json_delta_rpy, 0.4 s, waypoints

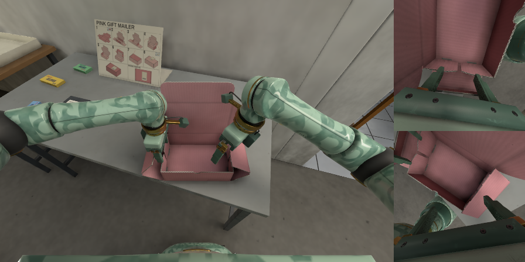R 400 -94 941, 1 22 -98, 70 -70 -15, 110. L 440 122 870, -1 0 -100, -100 8 1, 71. Base. Head 0 52. Camera 143 0 1356, 62 0 -79, 0 -100 0

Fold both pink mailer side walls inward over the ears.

{"right": {"position": {"x": 30.0, "y": -30.0, "z": 0.0}, "rotation": {"roll": 6.3, "pitch": 2.4, "yaw": -25.6}}, "left": {"position": {"x": 1.3, "y": 0.1, "z": -8.2}, "rotation": {"roll": 0.2, "pitch": 0.6, "yaw": 0.0}, "grip": 0.65}}
